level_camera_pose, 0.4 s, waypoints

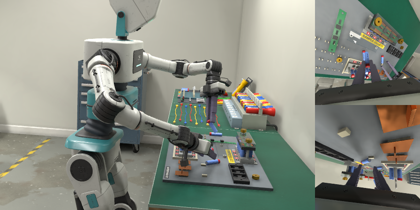R 234 497 1546, 50 48 72, -82 0 57, 44. L 265 401 1757, -4 90 -43, 51 -35 -78, 17. Base. Camera 554, 1 19 98, 100 -5 0
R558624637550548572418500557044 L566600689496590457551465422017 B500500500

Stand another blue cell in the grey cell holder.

R558624636 L547599680464578449571487430000
